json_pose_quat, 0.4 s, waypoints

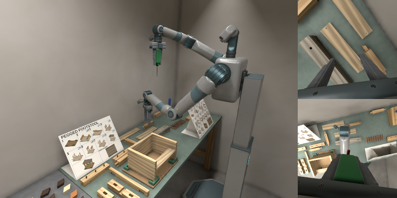R 574 152 675, 0 0 -100, -36 -93 0, 42. L 671 149 132, 0 -1 -100, 85 -52 0, 80. Base. Camera -213 1335 823, 56 -77 -31, -80 -59 1
{"right": {"position": [0.574, 0.152, 0.675], "rotation": [0.000, -0.983, 0.183, -0.002], "gripper": 0.042}, "left": {"position": [0.671, 0.149, 0.132], "rotation": [0.003, 0.872, 0.490, -0.002], "gripper": 0.080}, "base": [0.000, 0.000, 0.000]}

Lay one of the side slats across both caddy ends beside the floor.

{"right": {"position": [0.574, 0.152, 0.676], "gripper": 0.032}, "left": {"position": [0.667, 0.156, 0.118], "rotation": [0.002, 0.743, 0.669, -0.002]}}
